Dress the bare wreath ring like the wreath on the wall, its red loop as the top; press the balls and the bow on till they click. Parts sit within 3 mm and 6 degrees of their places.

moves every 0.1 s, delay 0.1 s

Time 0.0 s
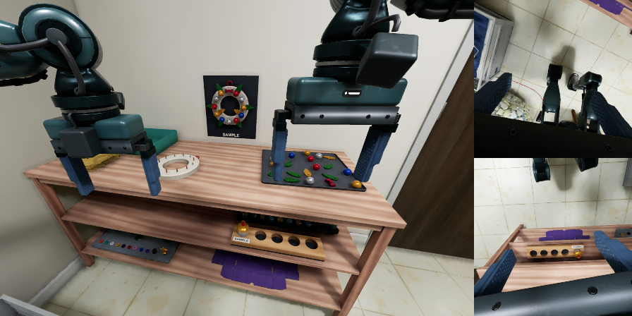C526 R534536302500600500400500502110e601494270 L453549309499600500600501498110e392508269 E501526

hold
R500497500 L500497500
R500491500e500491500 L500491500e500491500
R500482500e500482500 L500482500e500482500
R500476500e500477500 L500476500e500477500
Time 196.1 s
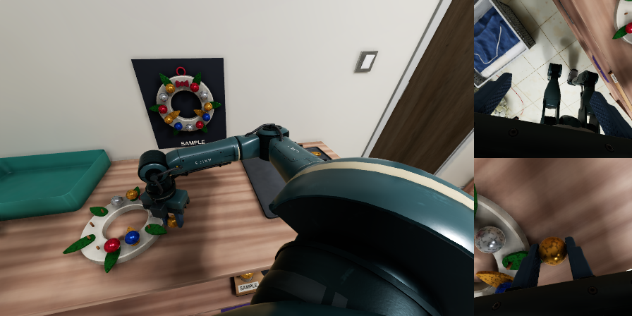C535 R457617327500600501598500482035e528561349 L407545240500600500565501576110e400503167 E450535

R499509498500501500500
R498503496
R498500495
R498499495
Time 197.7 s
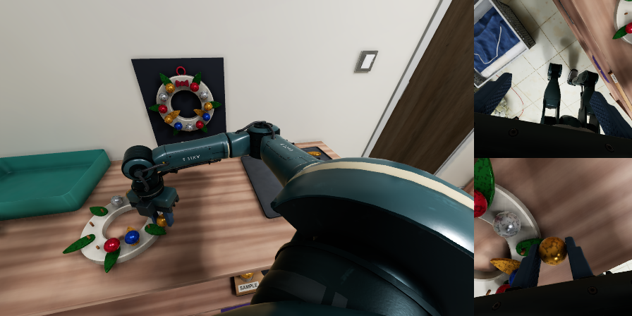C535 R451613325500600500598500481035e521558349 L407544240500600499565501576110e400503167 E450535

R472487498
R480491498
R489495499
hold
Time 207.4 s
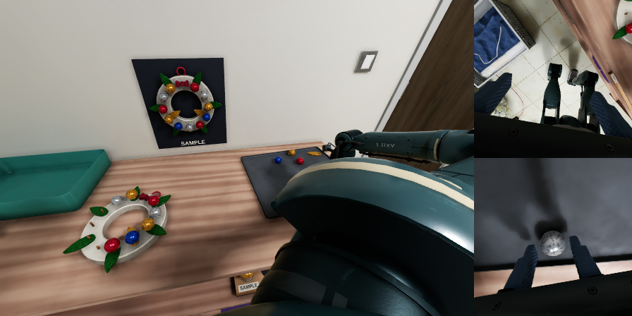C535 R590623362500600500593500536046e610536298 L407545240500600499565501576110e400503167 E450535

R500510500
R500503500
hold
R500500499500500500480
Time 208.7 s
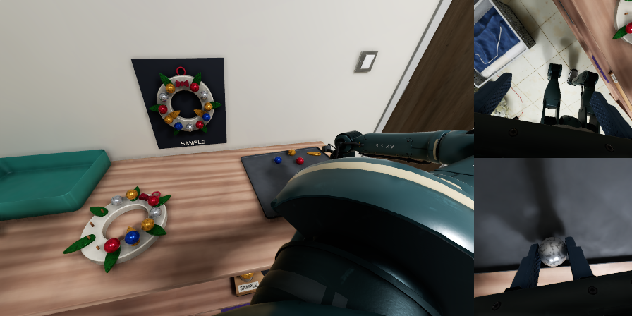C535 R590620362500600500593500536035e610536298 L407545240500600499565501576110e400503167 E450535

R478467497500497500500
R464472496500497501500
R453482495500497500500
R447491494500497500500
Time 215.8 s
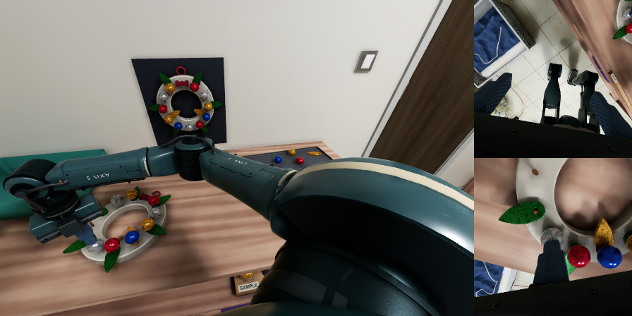C535 R409612310500600500575500566000e481557327 L407544240500600499565501576110e400503167 E450535

R500503500
R500505500
R500508500
R500510500
R500514500
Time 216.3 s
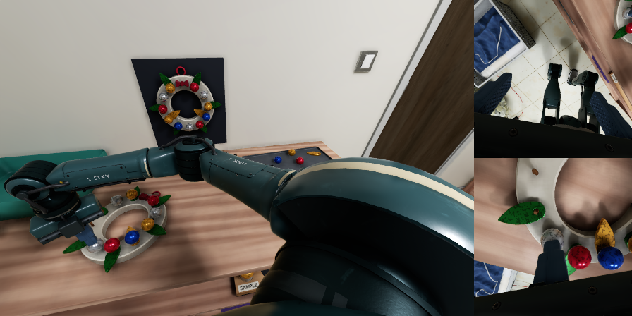C535 R408613310500600500575500566000e481557327 L407544240500600500565501576110e400503167 E450535

R500517500
R501518500
hold
hold
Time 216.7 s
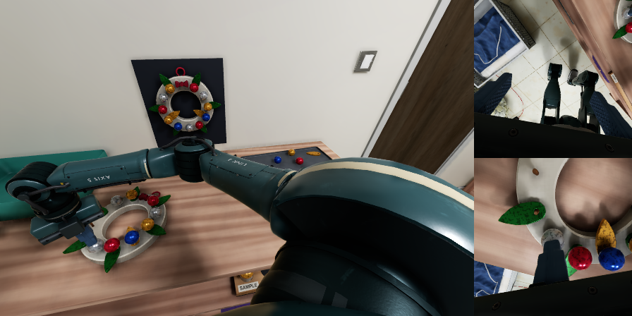C535 R408613310499600501575500567000e481558327 L407544240499600500565501576110e400503167 E450535

R501507500
R501498500
R500496500
R500494500
R503490501
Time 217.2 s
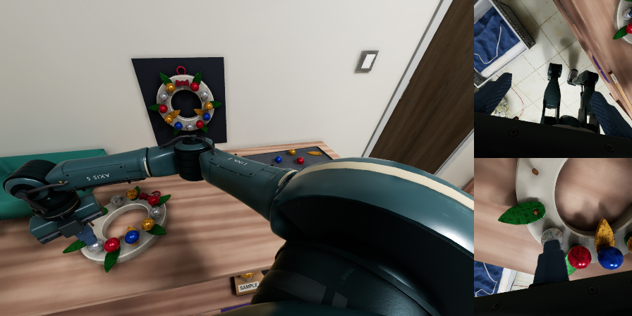C535 R409612310500600500575500566000e482557327 L407544240500600499565501576110e400503167 E450535

R509485504
R522487510500505500500
R535492516500510500539
R543497521500515500500
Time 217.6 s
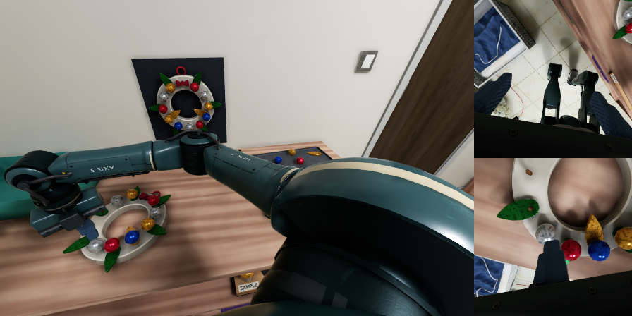C535 R413608312500600501576500565000e485555331 L407544240500600500565500576110e400503167 E450535

R547499522499518499500
R549500522499520499500
R549500522500521499500
R549500522500520500500
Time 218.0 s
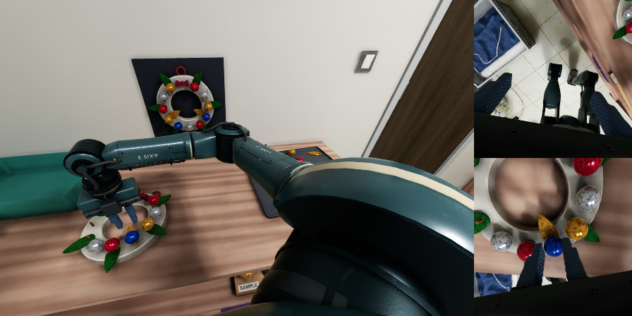C535 R432607321500600500590500544030e503556343 L407544240500600500565500576110e400503167 E450535

R549501523500520500500
R549501523500520499500
R549501522499520499500
R548500522499520500500
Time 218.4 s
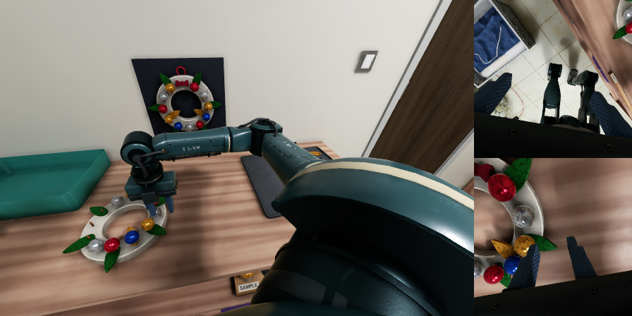C535 R453607330500600501599500516039e525556350 L407544240500600500565501576110e400503167 E450535

R548500523500520500500
R549500523500520499500
R549500522500520499500
R549500522500520499500
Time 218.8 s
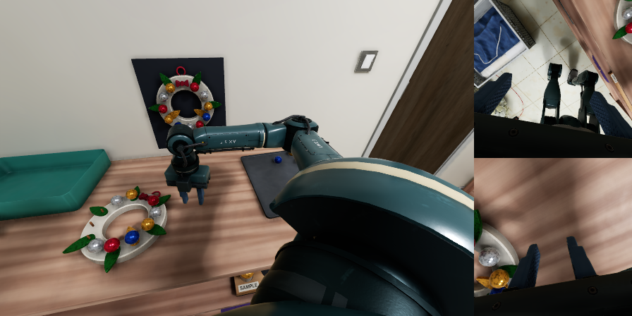C535 R473607340499600500599501486039e548555350 L407544240500600500565500576110e400503167 E450535

R549500522500520500500
R549500523500520500500
R549501522500520500500
R548501522500520499500
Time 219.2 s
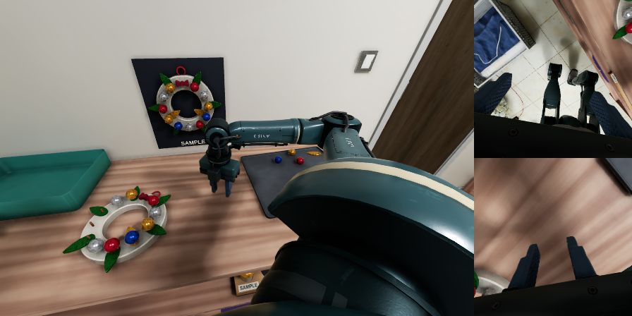C535 R494606349499600500591501458039e569550344 L407544240500600500565501576110e400503167 E450535

R549500523500520499500
R549500523500520500500
R549500522500520500500
R549500522500520500500
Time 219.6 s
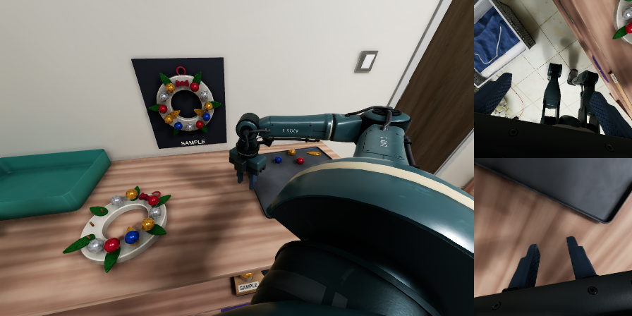C535 R515607358500600500575500433039e585543334 L407544240500600500565501576110e400503167 E450535

R549500523500520500500e523490477
R549500522500519500500e520493478
R548500522500519500500
R549501522500520499500
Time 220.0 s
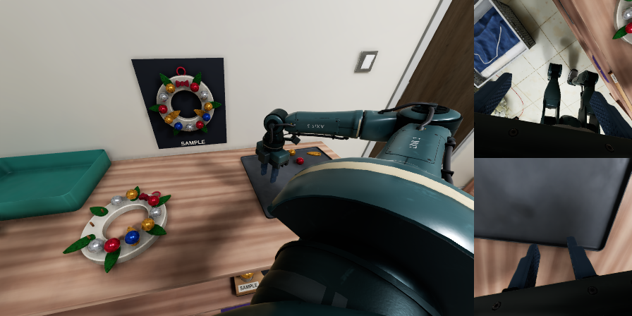C535 R535607368499600500552501415039e595539324 L407545240500600500565501576110e400503167 E450535

R549500522500520499500
R549500522500520500500
R549500522500520500500
R549500523500520500500e503499495
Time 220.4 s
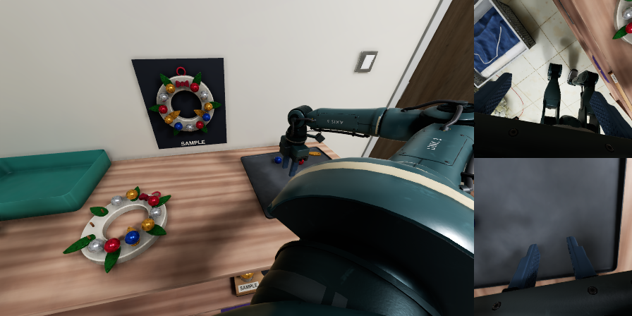C535 R556607377500600500525500403039e600536318 L407545240500600499565501576110e400503167 E450535

R549500523500520500500e502502497
R548500522500520500500e500502500
R548500522500520499500e497503505
R548500522500520499500e495504507
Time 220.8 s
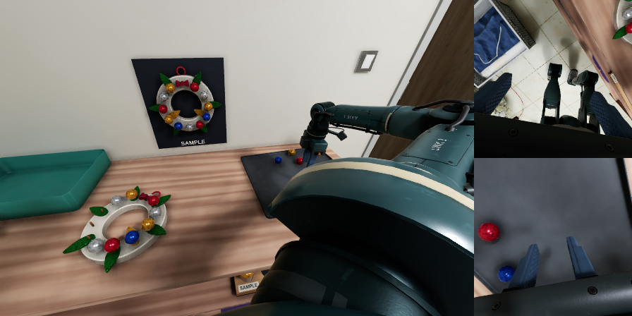C535 R577607386499600500496500400039e601536317 L407544240500600500565501576110e400503167 E450535

R548500522500520499500e492506512
R544500520501518500500e491506514
R538500517501516500500e490507515
R529500513500512499500e489506513
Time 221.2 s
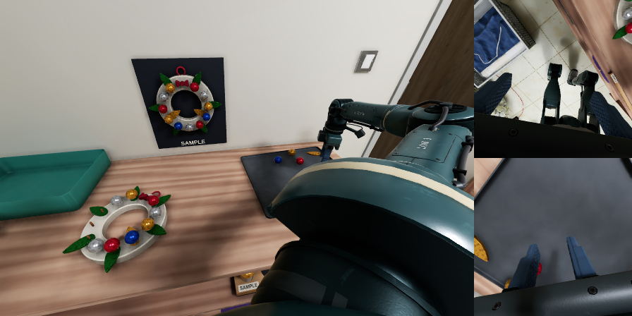C535 R597607395499600500468500405039e597538322 L407544240500600500565501576110e400503167 E450535

R519500509500508499500e491505512
R510500505e496505506
R504500502501502500500e499501502
hold
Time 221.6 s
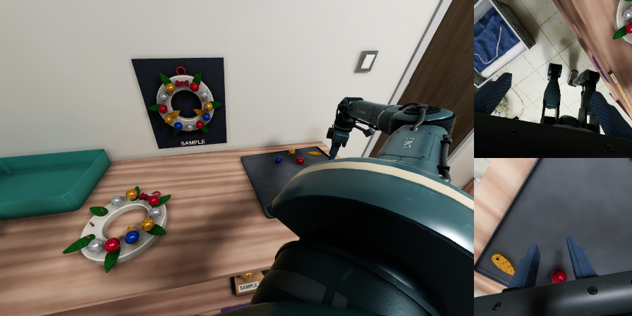C535 R606607399500600500456500410039e594541326 L407545240500600500565501576110e400503167 E450535

hold
hold
B497497503
B491492509
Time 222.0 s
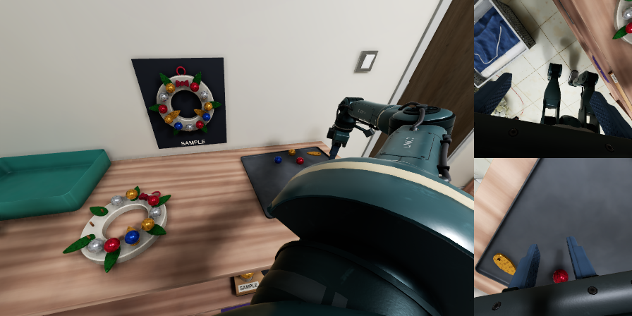C535 R606607399500600500455500411039e594540326 L407544240500600499565501576110e400503167 E450535

B483486515
B476480521
B471474526
B467470531
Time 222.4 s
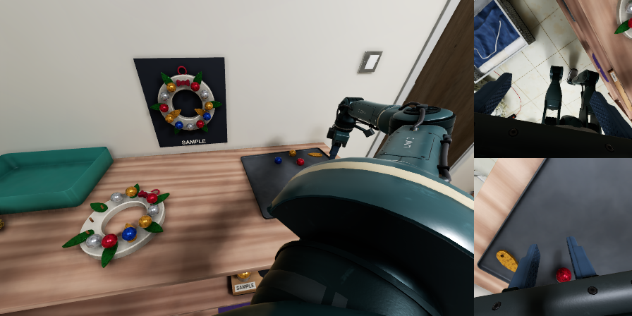C535 R606606399500600500455500411039e594540326 L407545240500600499565500576110e400503167 E450535

B463467535
B459464538
B458462539
B457461540
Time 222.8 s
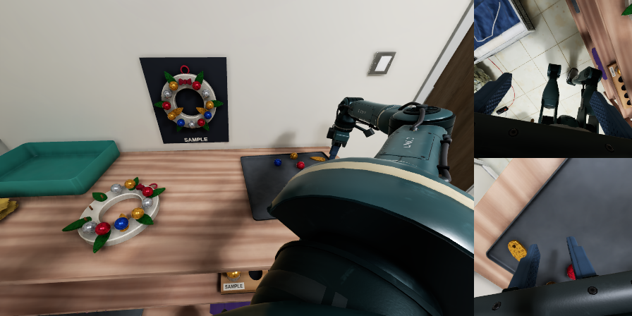C535 R606606399500600500455500411039e594540326 L407545240500600500565500576110e400503167 E450535

B458462540
B459463538
B462466535
B466469532
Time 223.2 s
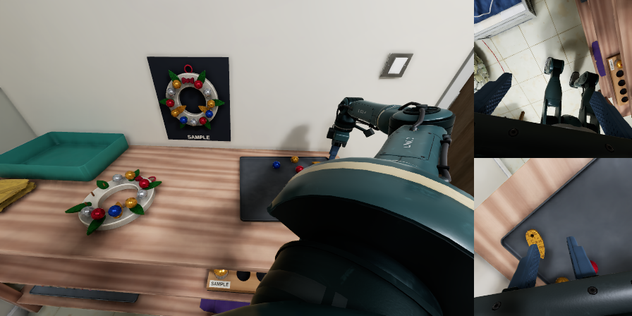C535 R606607399500600500455500411039e594540326 L407544240500600500565501576110e400503167 E450535

B471474528
B476479523
B482484517
B488490511
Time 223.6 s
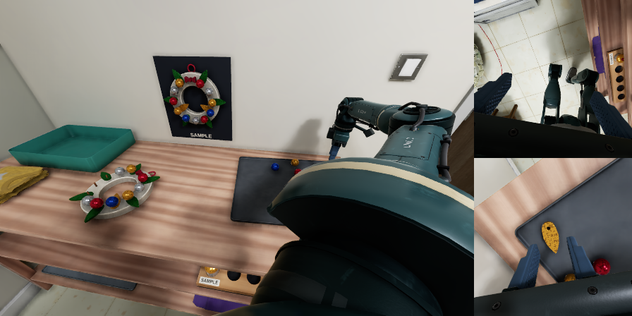C535 R606607399500600500455500411039e594540326 L407544240500600500565501576110e400503167 E450535

hold
hold
hold
hold
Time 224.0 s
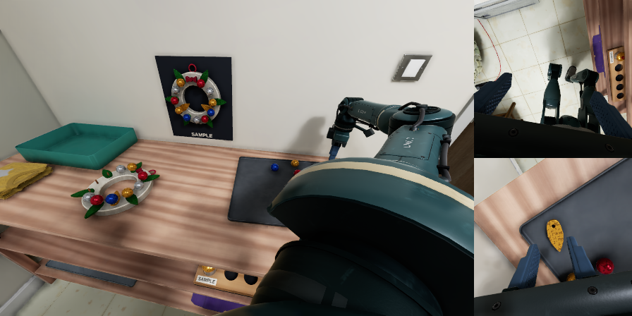C535 R606607399500600500455500411039e594540326 L407544240500600500565501576110e400503167 E450535

hold
hold
hold
R504516498500499500500
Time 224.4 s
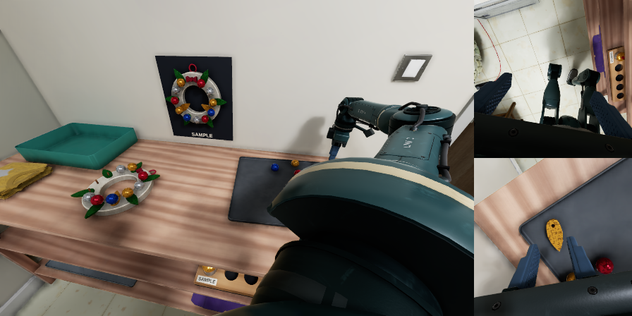C535 R606607399500600500455500411039e594540326 L407544240500600499565501576110e400503167 E450535

R506532496
R505540497500499499500
R502538499
R500528500
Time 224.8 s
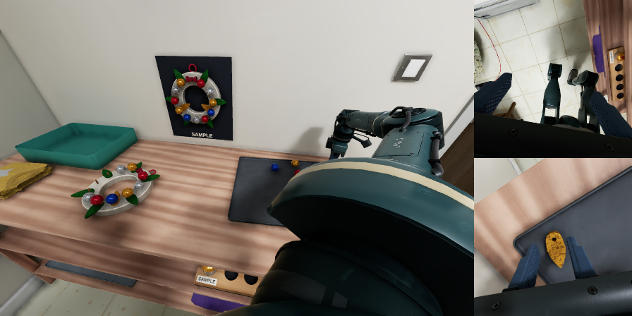C535 R608619398500600500456500410039e593542328 L407544240500600499565501576110e400503167 E450535

R500517501
R500509500
R500505500
R500502500
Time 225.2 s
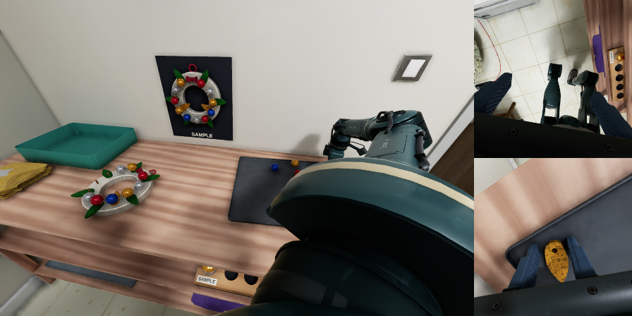C535 R607626398500600500456500410039e590544331 L407544240500600499565501576110e400503167 E450535

hold
hold
R500500500500500500487
hold
hold
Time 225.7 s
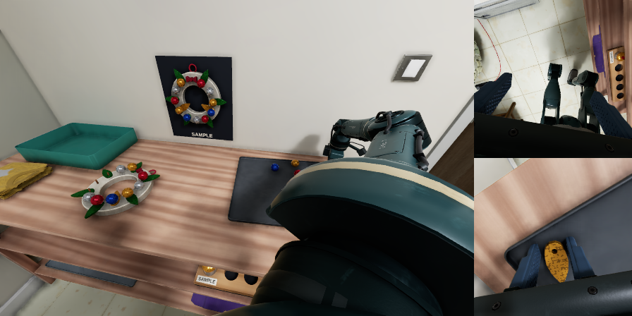C535 R608627398500600500456500410032e589544331 L407544240500600499565501576110e400503167 E450535

hold
hold
hold
R500481500
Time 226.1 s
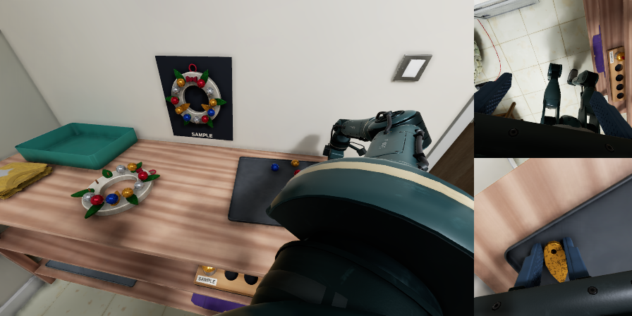C535 R608627398500600500456500410029e589544331 L407544240500600499565501576110e400503167 E450535

R500463499500499500500
R499464499500495500500
R496477499499490500500
R490483499499485500500
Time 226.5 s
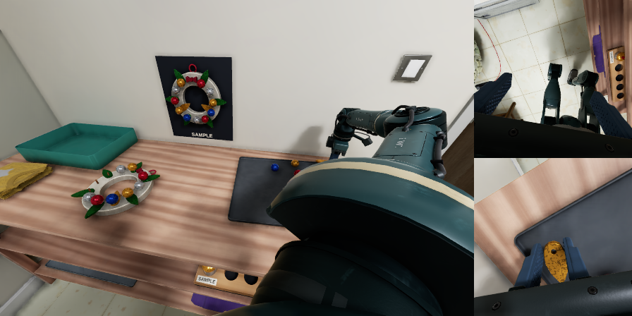C535 R607615398501600500461501408029e593541327 L407544240500600500565501576110e400503167 E450535

R484483498500482501500
R476485497500481501500e507497491
R469489496500481500500e506498494
R465493496500480500500e505499493
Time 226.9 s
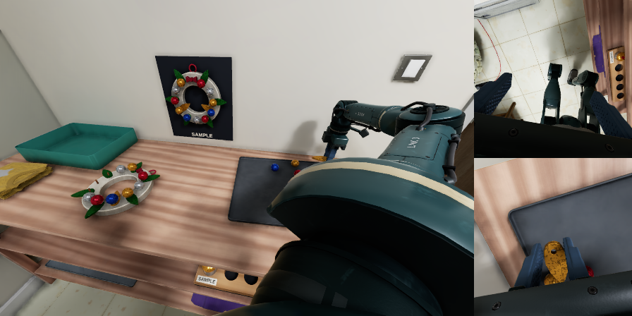C535 R599608397500600500486500401029e596539324 L407544240500600499565501576110e400503167 E450535

R465496496500480500500
R465498495500481500500
R464499495500481500500
R465500495500480500500
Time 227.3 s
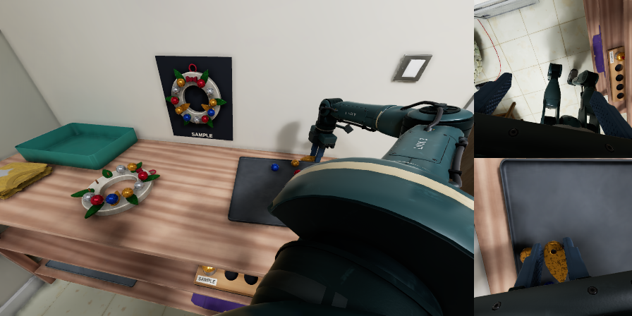C535 R585606395501600500514500401029e597539323 L407545240500600499565501576110e400503167 E450535

R464500496499480501500
R464501496499481501500
R464501496500481500500
R464500495500481500500
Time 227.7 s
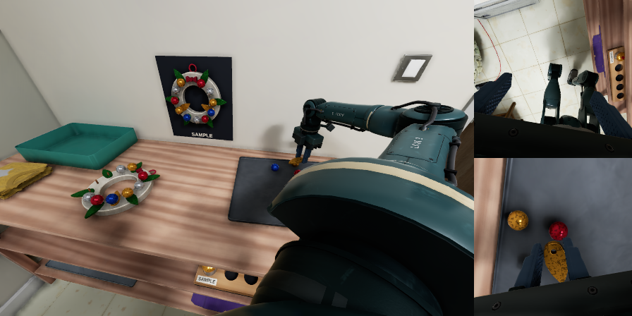C535 R569607394500600500542500409029e595539324 L407544240500600499565501576110e400503167 E450535

R465500495500481501500
R464500496500480501500
R465500496500480500500
R464500495500481500500
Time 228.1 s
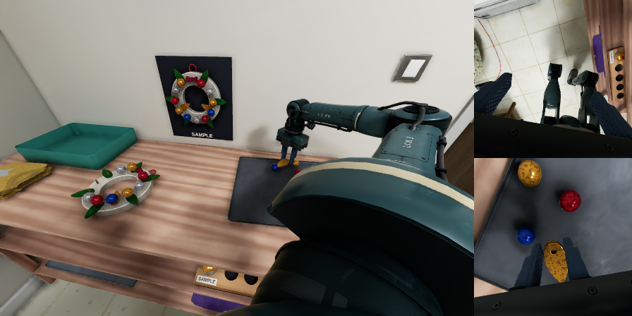C535 R554606392500600500566500425029e593540328 L407544240500600499565501576110e400503167 E450535

R464500495500481500500
R464500495500480500500
R465500496500480500500
R465500496500481500500
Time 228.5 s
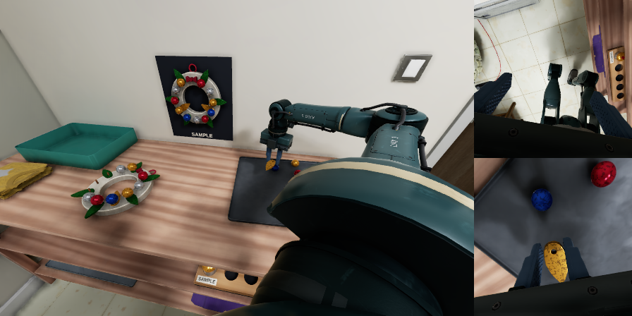C535 R539606390500600500585500447029e588542332 L407544240500600499565501576110e400503167 E450535

R464500495500481501500
R464500495500481501500
R465500496500481500500
R465500496500480500500
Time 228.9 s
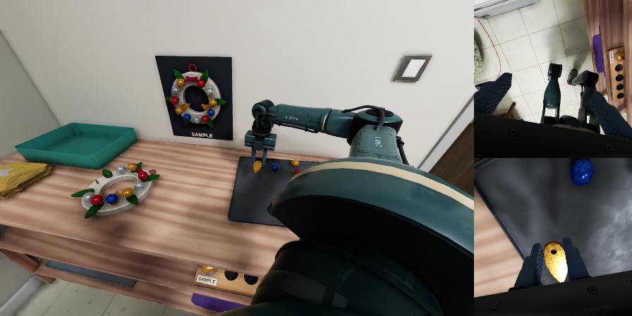C535 R524607388500600500596500473029e581545338 L407544240500600499565501576110e400503167 E450535

R465500496500480500500
R464500495500481500500
R464500495500481500500
R464500495500481500500e476502511
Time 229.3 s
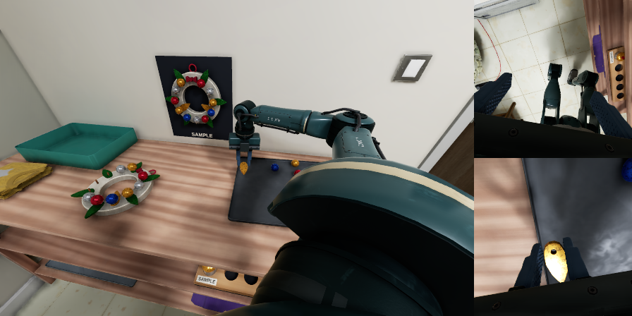C535 R509607386500600500600500501029e572549343 L407544240500600499565501576110e400503167 E450535

R465500495500481501500e475503510
R465499496501480501500e475504509
R465501495500480500500e472503509
R464500496500481500500e470505508
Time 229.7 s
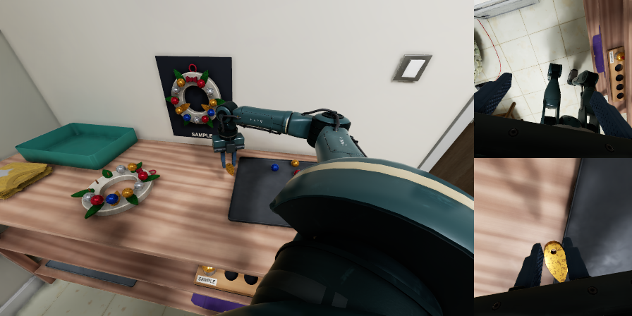C535 R494607384500600500595500530029e561551347 L407544240500600499565501576110e400503167 E450535

R464499496500481500500e469503507
R465500495500480500500e471502505
R465500495501480500500e470503504
R465501495500481500500
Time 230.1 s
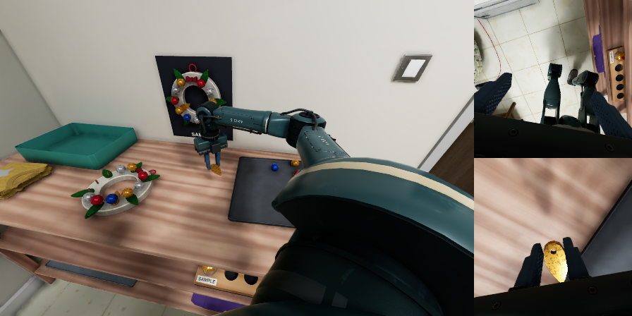C535 R479606382500600500583500556029e548552350 L407544240500600499565501576110e400503167 E450535

R464500496500481500500
R464500496500481500500
R464500495500480501500
R465500495500480501500
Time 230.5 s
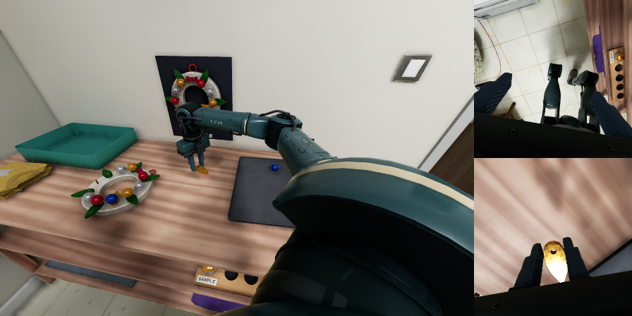C535 R464607380501600500564500577029e534553351 L407545240500600499565501576110e400503167 E450535

R466500495501481500500
R468500496501483500500
R472499497500484500500
R479499498500488501500
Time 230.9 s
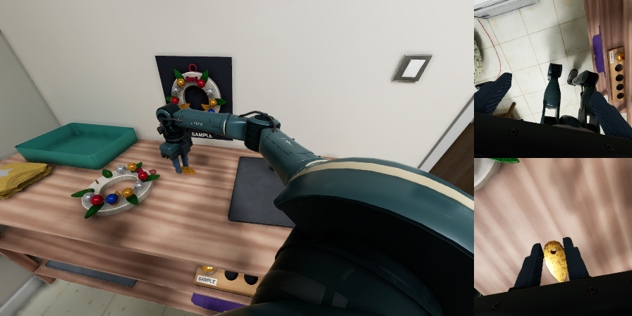C535 R450607379500600500541500591029e520553349 L407545240500600499565501576110e400503167 E450535

R486500498500492501500
R493500499
R498500500500499500500
R500500500
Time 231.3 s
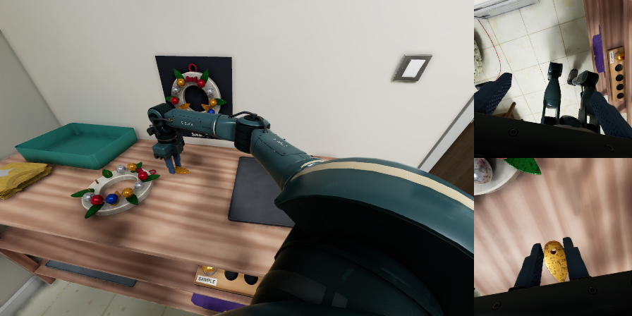C535 R445607378500600500532500595029e513553347 L407544240500600499565501576110e400503167 E450535

hold
B501501500
B507503503
B518508509
B530515515
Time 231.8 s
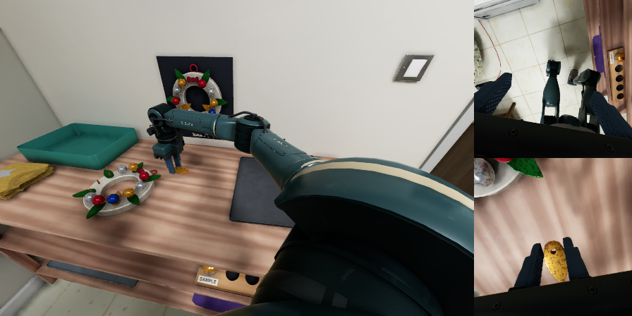C535 R445606378500600500532500595029e514553347 L407544240499600500565501576110e400503167 E450535

B541521520
B550525524
B555527527
B557528528
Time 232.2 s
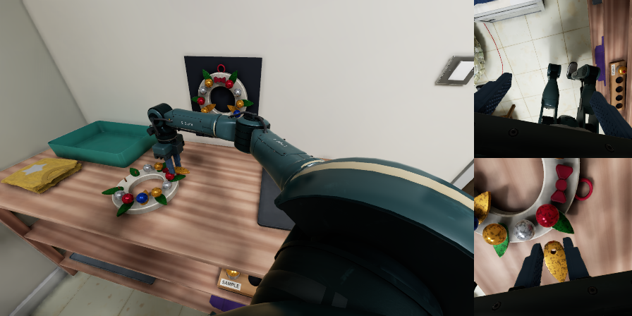C535 R445606378500600500532500595029e518553347 L407544240500600500565501576110e403503167 E450535

B556528528
B552526526
B545522522
B535517517
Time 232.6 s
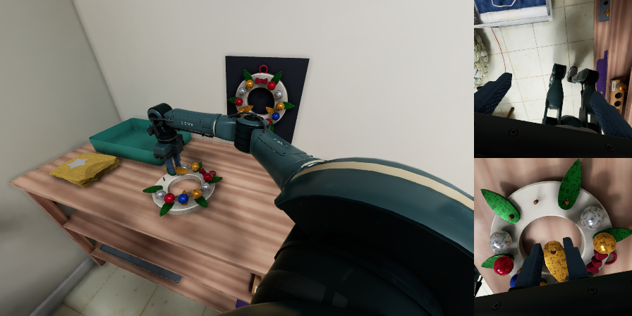C535 R445607378500600500532500595029e517553347 L407545240500600499565500576110e403503167 E450535

B523512512
B511506506
hold
hold
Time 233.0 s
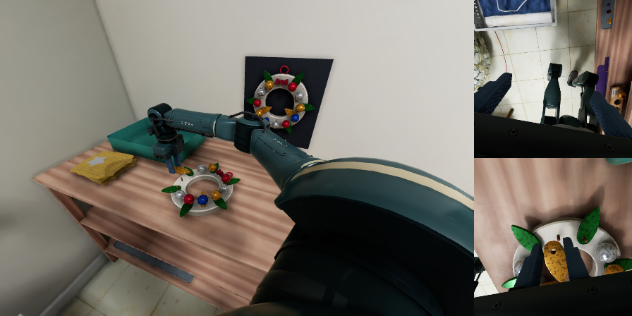C535 R445607378500600500532500595029e514553347 L407545240500600500565500576110e401503167 E450535

hold
hold
hold
hold
